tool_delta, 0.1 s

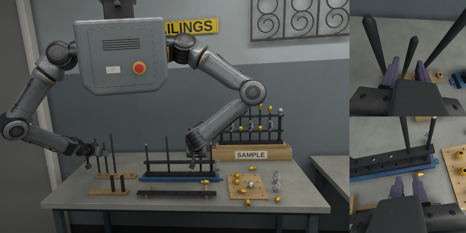R 82 531 1250, 9 70 71, 99 0 -12, 22. L -450 551 1446, 33 50 80, 93 0 -38, 36. Base. Camera 1468, -1 24 97, 100 6 0

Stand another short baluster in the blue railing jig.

R500500500500500500500 L497499511500500500500 B500500500
